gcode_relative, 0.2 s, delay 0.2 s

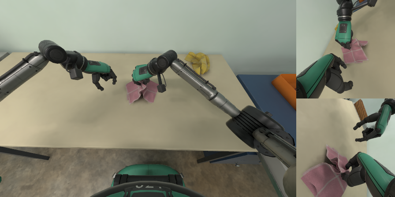R 548 35 831, 36 -1 -93, 2 100 0, 0, tips 15 39 123, 16 55 124, 7 46 62, -10 43 56, -22 42 51. L 492 186 881, -1 2 -100, -63 77 2, 28, tips 15 -17 124, 15 -77 126, 6 -44 74, -10 -40 66, -21 -39 59. Base. Head 0 45. Camera 148 0 1254, 58 0 -81, 0 -100 0

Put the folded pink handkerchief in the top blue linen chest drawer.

T1 G91 G1 X-0.3 Y-0.1 Z8.4
T2 G91 G1 X0.0 Y0.0 Z0.0 A0.0 B0.0 C0.0 S28.1
